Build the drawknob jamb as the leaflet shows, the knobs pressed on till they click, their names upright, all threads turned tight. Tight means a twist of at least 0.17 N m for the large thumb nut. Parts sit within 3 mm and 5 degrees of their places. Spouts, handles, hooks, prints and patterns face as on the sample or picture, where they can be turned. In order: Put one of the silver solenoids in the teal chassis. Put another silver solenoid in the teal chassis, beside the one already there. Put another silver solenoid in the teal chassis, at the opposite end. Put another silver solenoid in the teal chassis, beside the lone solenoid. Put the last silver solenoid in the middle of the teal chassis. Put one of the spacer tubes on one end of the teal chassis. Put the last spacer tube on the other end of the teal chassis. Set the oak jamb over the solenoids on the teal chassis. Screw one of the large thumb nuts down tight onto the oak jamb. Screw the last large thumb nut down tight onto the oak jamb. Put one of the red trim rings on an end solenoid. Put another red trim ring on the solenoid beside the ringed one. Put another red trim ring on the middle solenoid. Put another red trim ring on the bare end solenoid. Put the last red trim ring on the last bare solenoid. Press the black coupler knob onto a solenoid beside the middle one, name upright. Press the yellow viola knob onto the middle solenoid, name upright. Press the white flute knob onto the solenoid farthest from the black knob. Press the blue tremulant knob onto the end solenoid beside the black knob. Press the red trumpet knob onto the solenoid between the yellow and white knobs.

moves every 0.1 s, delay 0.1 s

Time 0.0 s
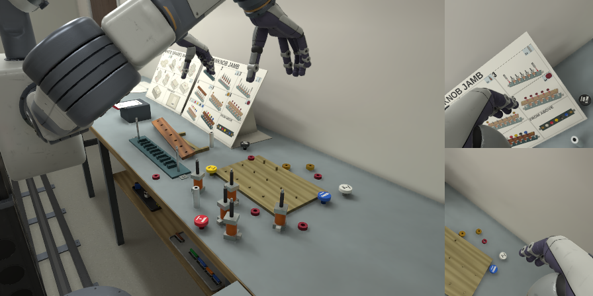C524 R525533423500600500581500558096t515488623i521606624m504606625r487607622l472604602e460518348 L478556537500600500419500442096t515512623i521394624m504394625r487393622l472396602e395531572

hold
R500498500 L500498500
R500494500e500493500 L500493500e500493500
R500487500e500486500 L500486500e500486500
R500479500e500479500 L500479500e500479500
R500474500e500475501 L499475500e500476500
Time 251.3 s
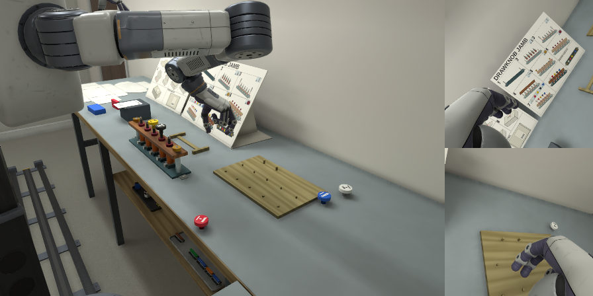C524 R498591489499600501600501492043t515518624i524576626m506576625r490540566l478539559e512513424 L391518596500600500401500487096t515512623i521394624m504394625r487393622l472396602e304510564

R554510476500506499500
R555510476500506500500
R555509476500506500500e499502470
R555509477500506500500e498501475
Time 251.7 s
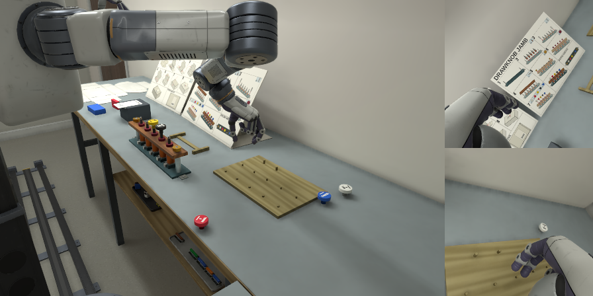C524 R521595478499600501598501483043t515518624i524576626m506576625r490540566l478539559e512513406 L391518596500600500401500487096t515512623i521394624m504394625r487393622l472396602e304510564

R554510476500506499500e497500481
R553510476500506499500
R554509477500506499500
R554508477500506500500
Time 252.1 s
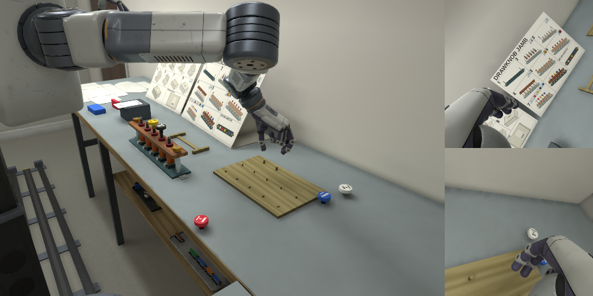C524 R540599470500600501597501476043t515518624i524576626m506576625r490540566l478539559e512514400 L391518596500600500401500487096t515512623i521394624m504394625r487393622l472396602e304510564

R554509476499506500500e500502498
R554510476500507499500
R554510477500506499500
R553512477500506499500
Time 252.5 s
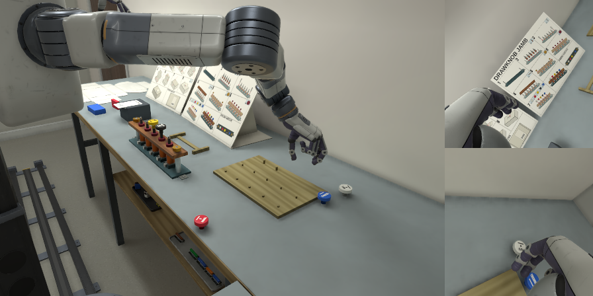C524 R561602460499600500595501468043t515518624i524576626m506576625r490540566l478539559e511515399 L391518596500600500401500487096t515512623i521394624m504394625r487393622l472396602e304510564

R551512478500505499500
R546515480500504499500e502511517
R535518485500503500500
R522518491
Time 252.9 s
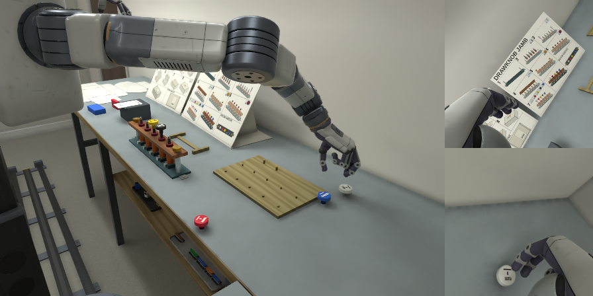C524 R581607451500600500592500461043t515518624i524576626m506576625r490540566l478539559e512519403 L391518596500600500401500487096t515512623i521394624m504394625r487393622l472396602e304510564

R510513496
R503506499
R500501500500500499500
hold
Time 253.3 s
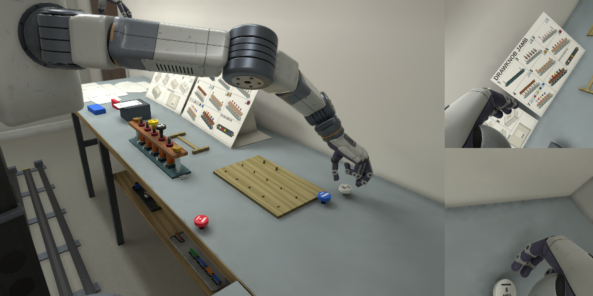C524 R587612449499600500592501460043t515518624i524576626m506576625r490540566l478539559e512523407 L391518596500600500401500487096t515512623i521394624m504394625r487393622l472396602e304510564

hold
R500505500
R499512500
R499517500
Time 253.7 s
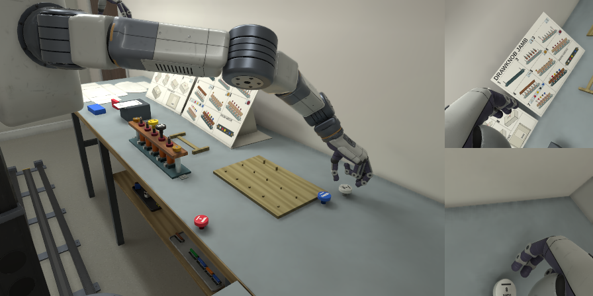C524 R586612449500600500592500460043t515518624i524576626m506576625r490540566l478539559e512523407 L391518596500600500401500487096t515512623i521394624m504394625r487393622l472396602e304510564

R500516500
R500511500
R500506500
hold
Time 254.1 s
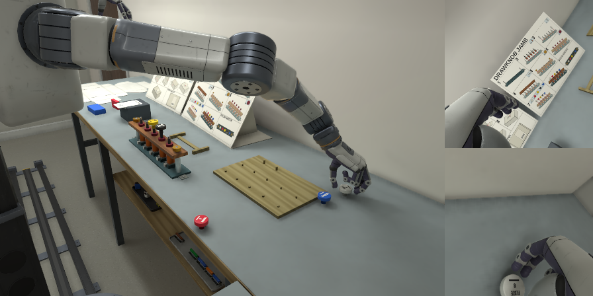C524 R586618449500600500592500460043t515518624i524576626m506576625r490540566l478539559e512527409 L391518596500600500401500487096t515512623i521394624m504394625r487393622l472396602e304510564

hold
hold
Rt500507500i500492500m500493500
R500500500500499500500t500512500i500488500m500488500
Ri500492500
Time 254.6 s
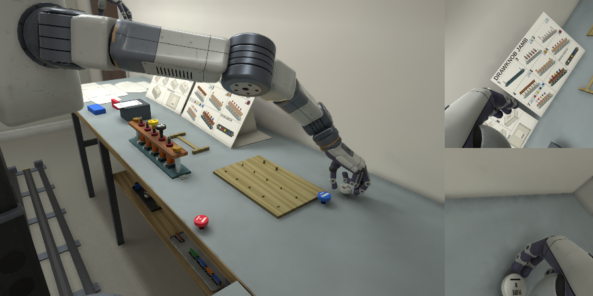C524 R586619449500600500592500460041t515519624i524575626m506575625r490540566l478539559e512527409 L391518596500600500401500487096t515512623i521394624m504394625r487393622l472396602e304510564

R500500500500500500500t501508499i499496499m500497499r500501499
R500500500t502520494i498491497m500493496r500501498l501501498
R500500500500500500500t503532488i498485495m500487494r500500497
Rt503533487i498483495m499485494r500500497l501501497
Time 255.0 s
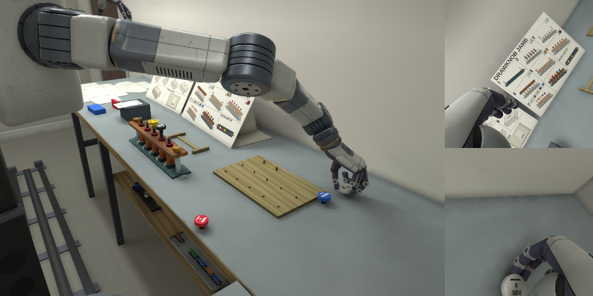C524 R586619449500600500592500460029t515525625i524568626m506569625r490540565l479539559e512527409 L391518596500600500401500487096t515512623i521394624m504394625r487393622l472396602e304510564

Rt503533487i497480494m499483494r500500497
Rm499483493r500500497l500500498
Rr500500497l500500498
Rl500500498
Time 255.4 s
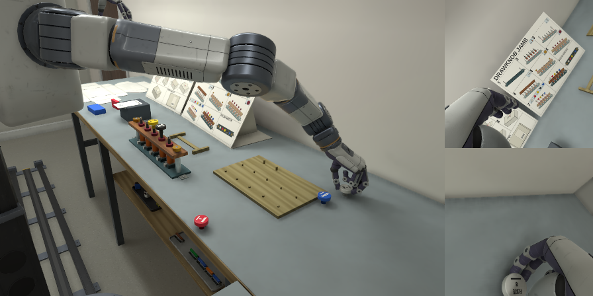C524 R586619449500600500592500461026t515527624i524568626m505568625r490540561l479540556e512527409 L391518596500600500401500487096t515512623i521394624m504394625r487393622l472396602e304510564

R500496500r500501497l500501498
R499490500
R492484504500498500500r500501498l500501498
R480482511500496500500
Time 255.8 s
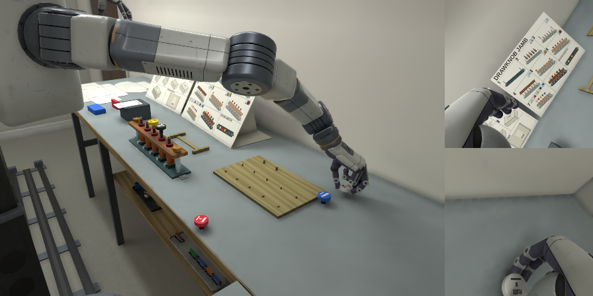C524 R586617449500600500592500461026t515527624i524568626m505568625r490541558l479541553e512526408 L391518596500600500401500487096t515512623i521394624m504394625r487393622l472396602e304510564

R468484517500491500500r499501498l500501498e500482483
R464487519500486500500
R464490519499481500500
R467492518500479500500
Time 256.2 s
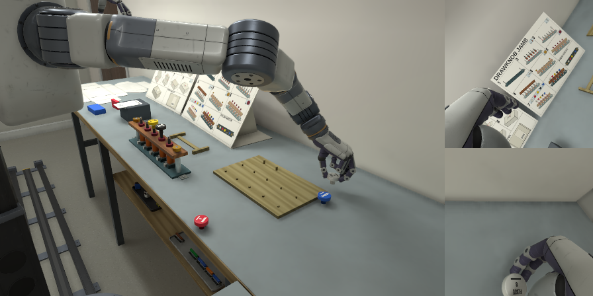C524 R574610455501600500596500474026t515527624i524568626m505568625r490542556l478542551e511519400 L391518596500600500401500487096t515512623i521394624m504394625r487393622l472396602e304510564

R469493517500479500500
R470493516500479501500
R469493517500479501500e498494488
R469494516500479501500e498492489
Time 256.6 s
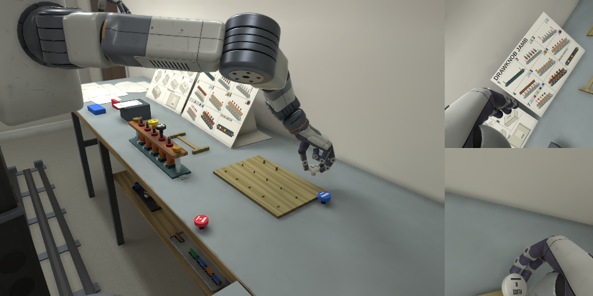C524 R564608461501600500600499498026t515527624i524568626m505568625r490542556l478542551e511518395 L391518596500600500401500487096t515512623i521394624m504394625r487393622l472396602e304510564

R469494517500479500500
R470494516500479500500
R469494516500479500500
R470494516501479501500
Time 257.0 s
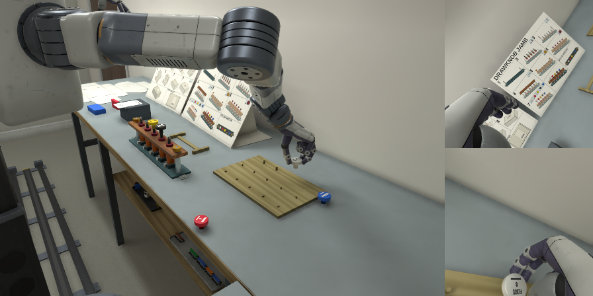C524 R552606468501600500597500526026t515527624i524568626m505568625r490542556l478542551e510515391 L391518596500600500401500487096t515512623i521394624m504394625r487393622l472396602e304510564

R470494516500479501500
R470493517500479500500
R469493517500479500500
R470494516501480500500
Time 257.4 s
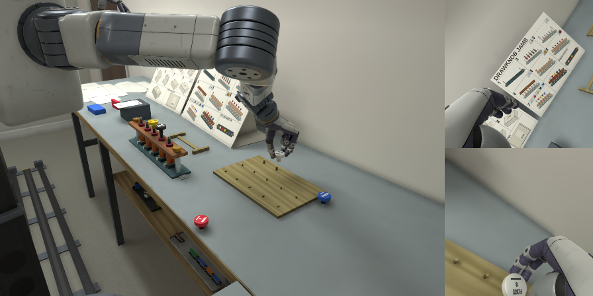C524 R540603474500600500585500552026t515527624i524568626m505568625r490542556l478542551e509515389 L391518596500600500401500487096t515512623i521394624m504394625r487393622l472396602e304510564

R470494516500479501500
R470494516500479501500
R469494517500479500500
R469494516500480500500
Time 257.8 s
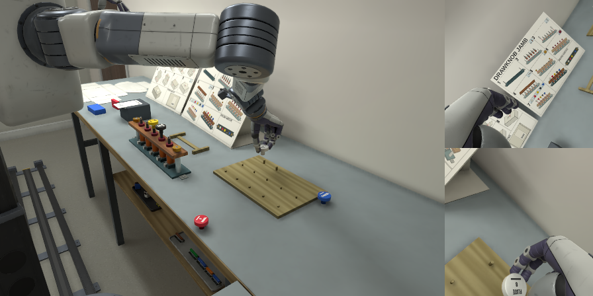C524 R529601481500600500567500574026t515527624i524568626m505568625r490542556l478542551e509514389 L391518596500600500401500487096t515512623i521394624m504394625r487393622l472396602e304510564

R469494516500480500500t502533487m501484494r500501500
R469493517500479501500
R470494517500479501500
R470493516500479500500e502501509
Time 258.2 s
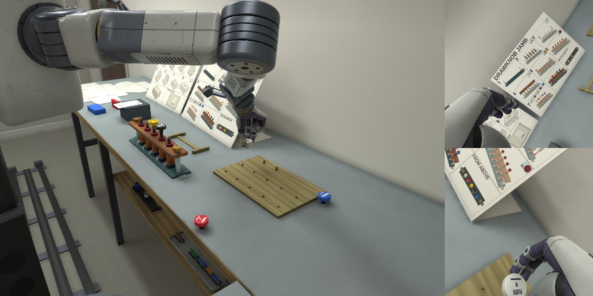C524 R516598487500600500545500589027t514526624i524568626m506568625r490542556l478542551e510513391 L391518596500600500401500487096t515512623i521394624m504394625r487393622l472396602e304510564

R469494516500479500500e503500510
R469494516500479501500e503496514 Le500500500
R470493517501479501500e503491520
R470495516500479500500t505532487i498482494e503496518
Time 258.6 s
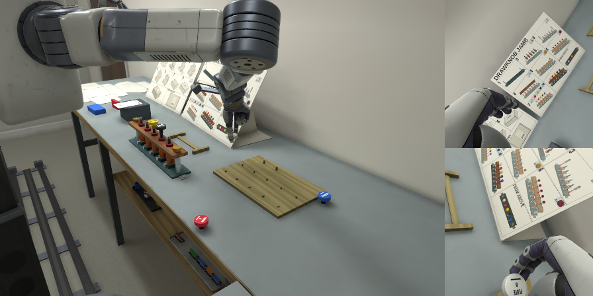C524 R503595494500600500515500599027t513526624i524568626m507569625r490543556l478542551e511511398 L391518596500600500401500487096t515512623i521394624m504394625r487393622l472396602e304510564

R469493517500479500500e503498517
R470493516500479500500
R469494516500479501500
R469494517500479500500
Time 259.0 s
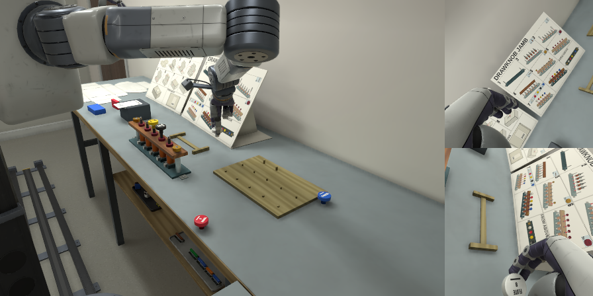C524 R493593500500600500490500600026t513526624i525567626m507568625r490543556l478542551e512510403 L391518597500600500401500487096t515512623i521394624m504394625r487393622l472396602e304509564

R469494517500479500500
R470494517500479500500t506532488
R470494516500479501500
R470493516500479500500
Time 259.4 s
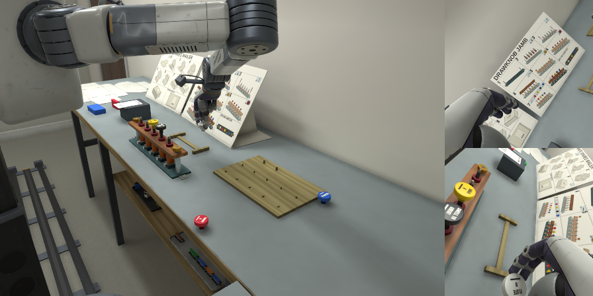C524 R481591507500600500463500593026t514526624i525567626m507568625r490543556l478542551e513509413 L391518596500600500401500487096t515512623i521394624m504394625r487393622l472396602e304509564

R469493516500479500500
R469494516500480500500e497504528
R470494517500480501500e496505529
R470494517500479500500e494505532
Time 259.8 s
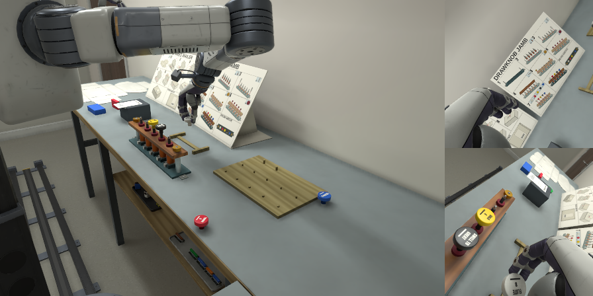C524 R470588513500600500439500579027t514526624i525567626m507568625r490543556l478542551e512511424 L391518596500600500401500487096t515512623i521394624m504394625r487393622l472396602e304510564

R470493517500479500500
R469494516500479500500t506531488m498484494
R469493516500479501500
R469494516500479500500
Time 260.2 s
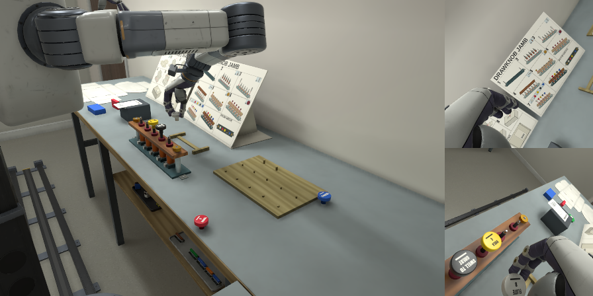C524 R456585520500600500417500556026t515526624i525567626m506568625r490543556l478542551e509514440 L391518596500600500401500487096t515512623i521394624m504394625r487393622l472396602e304510564

R470494516500479500500e486505535
R469494517500479500500m500486494e483505537
R470495517500480500500e481504537
R469496517500480500500e478506538
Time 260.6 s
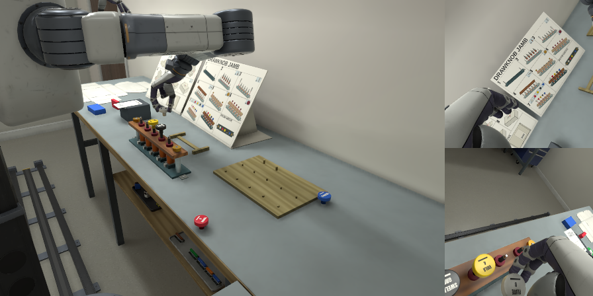C524 R446583526500600499406500534026t517526624i525567626m505567625r490543556l478542551e504516450 L391518596500600500401500487096t515512623i521394624m504394625r487393622l472396602e304510564

R469496516500480500500e476507537
R468497517500479500500t503532488e473506537
R466502518500480500500e470507537
R464506520501484500500e467508537
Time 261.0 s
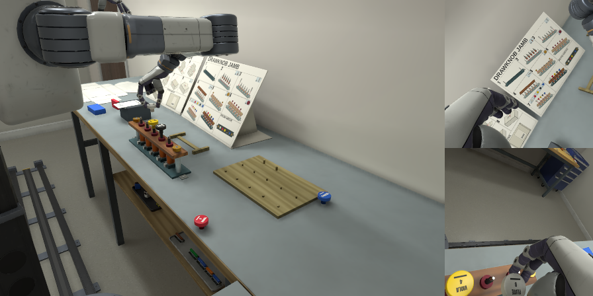C524 R434582533500600499400500507026t517526624i525567626m505567625r490543556l478542551e495518465 L391518596500600500401500487096t515512623i521394624m504394625r487393622l472396602e304510564

R469512517500489500500
R481517510500494500500
R492517503
Rt502532488m501487495
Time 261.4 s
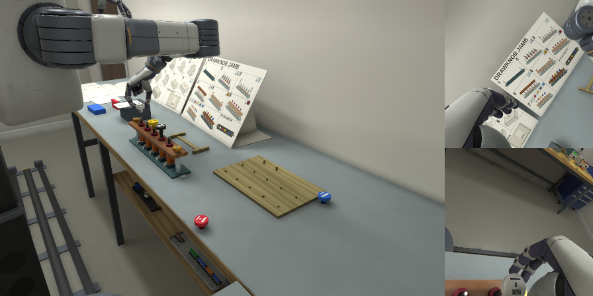C524 R423586539500600499401500490026t517526624i525567626m505567625r490543556l478542551e485522476 L391518597500600500401500487096t515512623i521394624m504394625r487393622l472396602e304510564

R500502500
R501500500
hold
Rt503531488i496483494
